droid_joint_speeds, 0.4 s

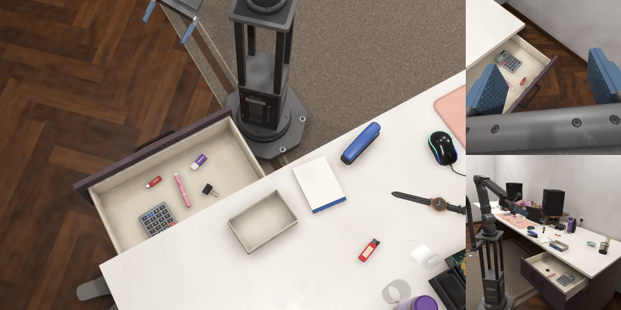R joints 34 -20 130 91 18 57, 343 -161 1173, 92 -24 -32, -9 -91 41, 91. Camera 1000 255 2258, -33 -14 -93, -28 96 -5

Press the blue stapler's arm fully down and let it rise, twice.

[-0.74, -0.19, 0.32, 0.28, -0.52, 0.31, 0.46]
